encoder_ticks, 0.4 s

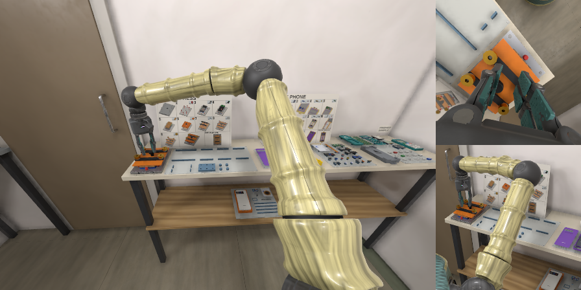R joints 130 28 54 88 -54 -79 46, 798 -117 94, -1 0 -100, 1 100 0, 33. Torso joints 409. Base. Head -35 28. Camera 125 -52 433, 72 -50 -48, -57 -82 0
3530,2361,2662,3052,1438,1144,2575,33,409,0,0,2048,1655,2372

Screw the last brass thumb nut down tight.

3490,2335,2702,3013,1418,1134,2409,33,409,0,0,2048,1655,2372
